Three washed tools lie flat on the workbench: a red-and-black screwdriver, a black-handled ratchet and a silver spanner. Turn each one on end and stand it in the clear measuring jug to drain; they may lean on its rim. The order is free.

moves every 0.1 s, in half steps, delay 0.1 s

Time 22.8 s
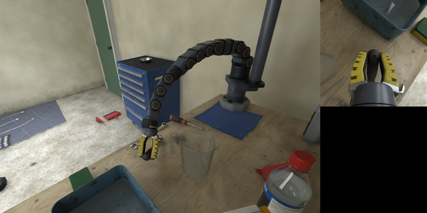C528 R484601355483576438404500527026e523538412

R521398578
R524404581502500499490
R528402579
R532394569500498500500
R536386552
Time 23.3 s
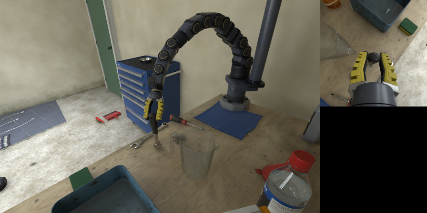C528 R491574375482576438404500527025e531506425

R542384529503500503500e564404524
R547384505507504506500
R559392474507506508500
R562404451511506511500
R564422433509504507500
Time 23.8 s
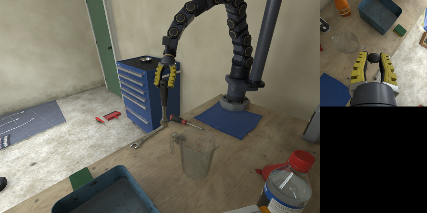C528 R503545377477578442405494529025e550482428

R561442426506502500500
R558462429501498493500
R548474438498498490500
R542484449497498488500
R532488461499498492500
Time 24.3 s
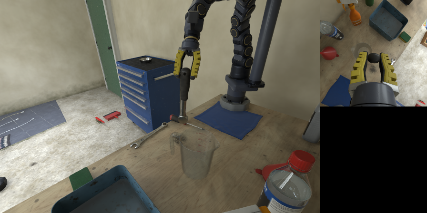C528 R519533359480581445405497530024e566479417

R523494476499498496500
R516496485
hold
hold
hold
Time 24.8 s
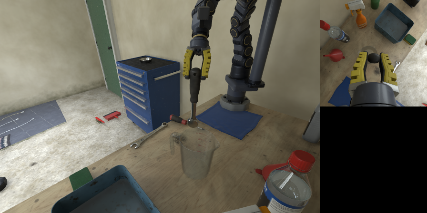C528 R523532354483581444404500529024e568480414

R505498491499498498500
R510502481497496499500
R516520470493490503500
R518542465487486505500
R512566471490490502500e490526480
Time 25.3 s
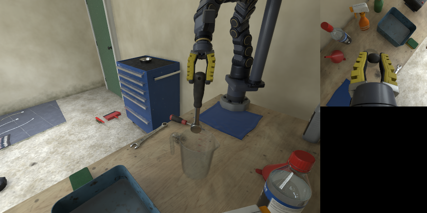C528 R526535349485578440403500524024e568481413

R509586484
R505596491500498500500
R501594497
R502594499
R499584498
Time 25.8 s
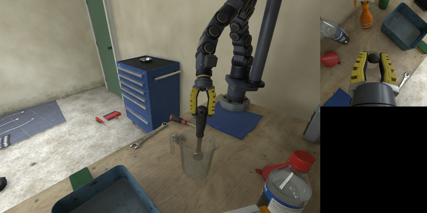C528 R527559346487576437402500520024e564491407

R500572500
R501558502
R502536499
R502522499
R514516498501498508500e508504493
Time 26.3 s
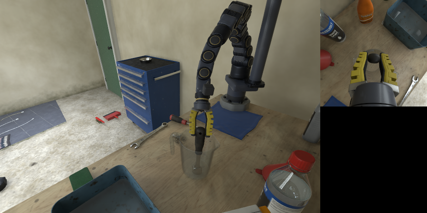C528 R528575346487576437402500520024e560501403

R529514497502498516500e529498486
R545512499505498524500
R550514501509500527504
R541514501507500523500
R527512502504500516519e559516485
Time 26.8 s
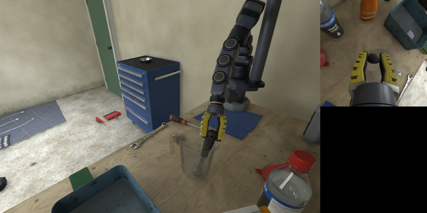C528 R537578345473575439404481519025e572502399

R513510501e525510492
R504504499501500502500
R500502500
hold
hold
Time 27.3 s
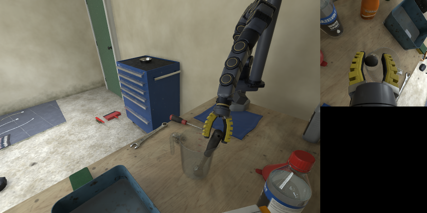C528 R540579345470574440405476518039e580504397

R503490507
R509480518499500498500
R513470533499502492500
R512468547494506481500
R504490559491516461500
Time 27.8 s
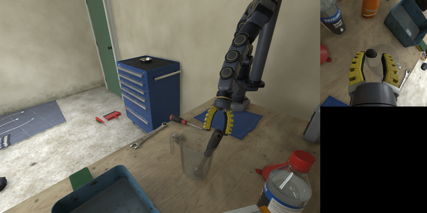C528 R542574351472575440404480520039e581500399

R489520574491528445504
R472536585498540453500
R457542597508546471500e436504550
R445544604514548492500
R437542605517548506500
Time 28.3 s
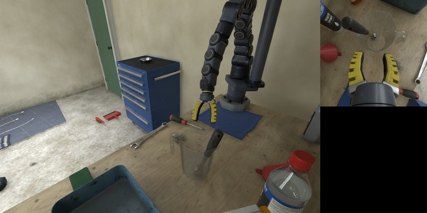C528 R535581373479582446415512551045e564495413

R429540606515536511500
R424540606511522511503
R421538603505510507500
R420538601e420538554
R423538593e412534566
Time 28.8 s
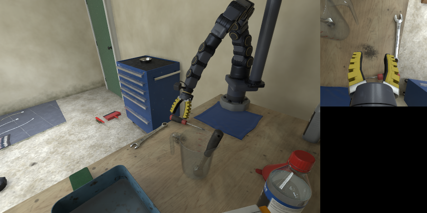C528 R514591401462584461429501570050e560505416

R428538583e419534567
R444538565e436534556
R458536547
R474528528501500502500
R488522513
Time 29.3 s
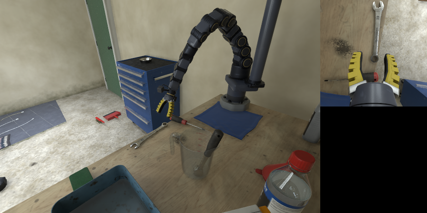C528 R499601419462584460429501570050e540514431

R497512503
hold
hold
R499498498
R499500498
R500510500
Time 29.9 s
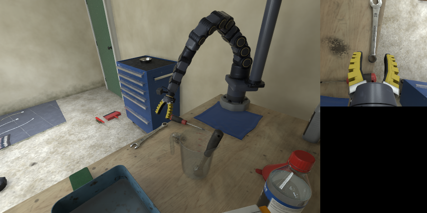C528 R498604420462584461429500570050e538517432

R501522502
R501538504
R501552504
R501552504502498499500
R501542502
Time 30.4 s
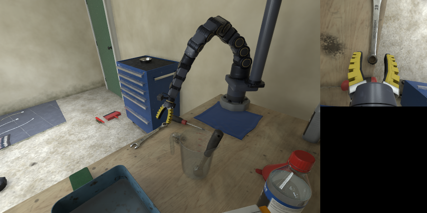C528 R498613420462584461428501570050e537525432

R501528502
R501518502
R500510500
hold
hold
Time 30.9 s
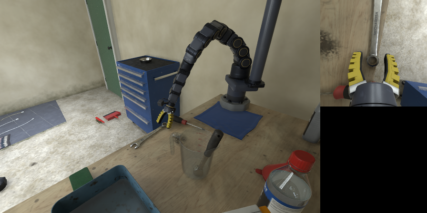C528 R498619420463584461428500569050e535531433

R500498500500500500464
hold
hold
hold
hold
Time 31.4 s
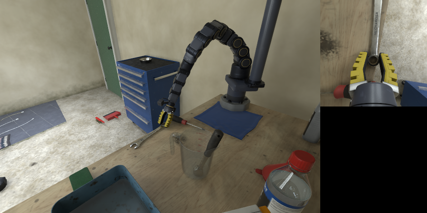C528 R498618420463584461428500569024e535531433

hold
R499490498500500500492
R499476498
R498452494500500500504e503454497
R494430491e506434500
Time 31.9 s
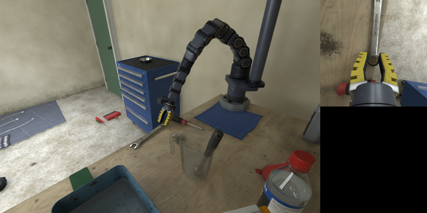C528 R498616420462584461428500569024e536529433

R485406484e507414506
R476394473e505406513
R467394461498500501500e500412517
R461404457e502430510
R451410453e505454491
